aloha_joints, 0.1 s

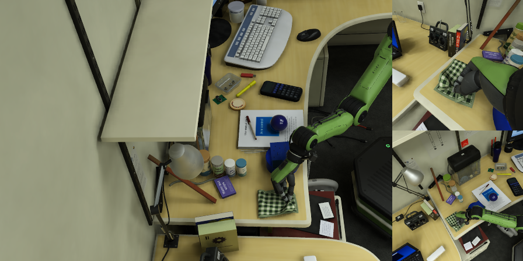R joints 51 -3 61 -71 41, 755 -98 20, 16 43 -89, 87 -48 -8, 0, tips 15 40 125, 16 53 126, 6 44 68, -10 41 60. Torso joints 494. Camera 1475 540 1452, -36 -57 -74, -77 63 -12
[0.890, -0.054, 1.063, -1.242, 0.707, 0.00, 0.015, 0.040, 0.125, 0.016, 0.053, 0.126, 0.006, 0.044, 0.068, -0.010, 0.041, 0.060, 0.494]

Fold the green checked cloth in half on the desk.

[0.874, -0.058, 1.090, -1.254, 0.708, 0.00, 0.015, 0.047, 0.123, 0.018, 0.044, 0.123, 0.006, 0.044, 0.067, -0.010, 0.041, 0.061, 0.494]
